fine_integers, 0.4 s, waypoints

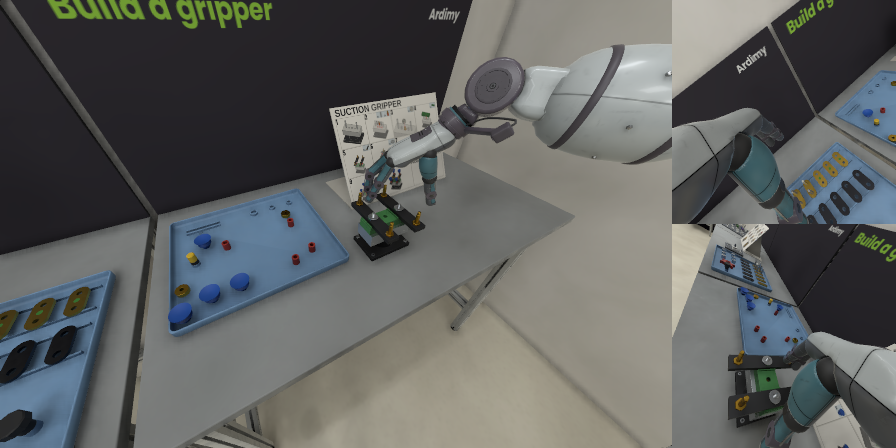R 626 -283 137, 1 0 -100, 40 91 0, 119, tips 21 -13 152, 33 130 153, 9 127 154. L 505 547 357, 0 0 -100, -100 0 0, 119, tips 21 14 152, 30 -130 154, 6 -130 154. Base. Head -15 42. Camera 237 -22 444, 72 -19 -67, -26 -97 0
62640,-28337,13673,6473,30678,32,11900,2148,-1328,15202,3327,13044,15344,901,12696,15442,50549,54719,35687,-22204,22203,-25,11900,2136,1351,15194,2991,-12958,15360,575,-13010,15448,0,0,0,-2599,7281

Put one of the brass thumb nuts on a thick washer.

62640,-28343,14975,6477,30676,34,11124,2112,-665,15287,3330,12326,15451,914,11971,15389,50549,54716,35687,-22214,22215,0,11900,2136,1351,15194,2991,-12957,15361,575,-13009,15449,4,13,2,-2578,7275
